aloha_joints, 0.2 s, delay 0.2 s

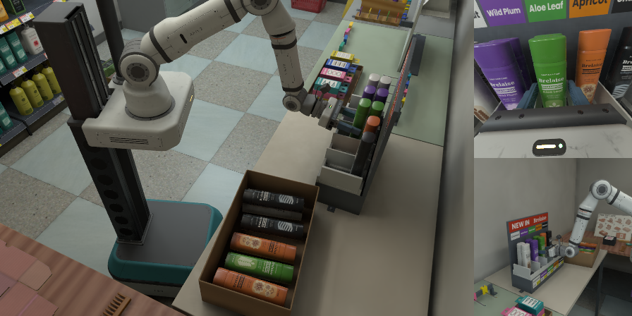R joints -8 55 109 30 -67 -7, 746 0 188, 93 -32 -17, -33 -95 0, 60. Torso joints 608. Base. Camera 456 -936 937, -8 70 -71, 99 11 -1
[-0.148, 0.968, 1.911, 0.517, -1.165, -0.131, 0.55, 0.608, 0.000, 0.000, 0.000]

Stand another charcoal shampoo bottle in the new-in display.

[-0.174, 0.936, 1.993, 0.534, -1.211, -0.110, 0.55, 0.608, 0.000, 0.000, 0.000]
